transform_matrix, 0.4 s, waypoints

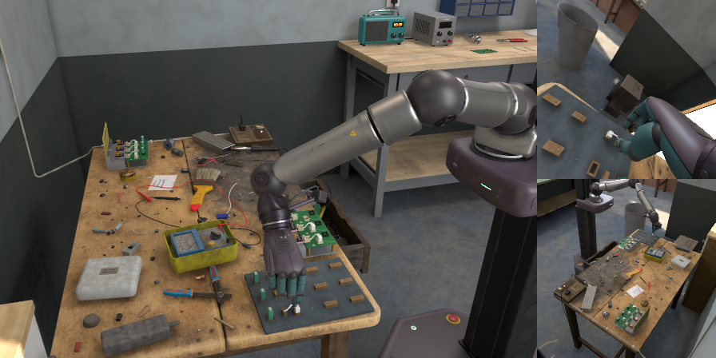R 629 152 64, -1 0 -100, -1 100 0, 12, tips 15 28 124, 15 65 125, 6 44 74, -10 40 66, -22 39 59. Base. Camera 860 867 714, -22 -86 -46, -97 25 -1
matrix: -1.000 -0.007 -0.006 0.629 -0.007 1.000 -0.002 0.152 0.006 -0.002 -1.000 0.064; gripper: 0.012; thumb: 0.015 0.028 0.124; index: 0.015 0.065 0.125; middle: 0.006 0.044 0.074; ring: -0.010 0.040 0.066; little: -0.022 0.039 0.059
base: 0.000 0.000 0.000

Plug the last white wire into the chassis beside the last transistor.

matrix: -1.000 -0.007 -0.004 0.616 -0.007 1.000 -0.001 0.151 0.004 -0.001 -1.000 0.029; gripper: 0.011; ring: -0.010 0.040 0.065; little: -0.021 0.039 0.059
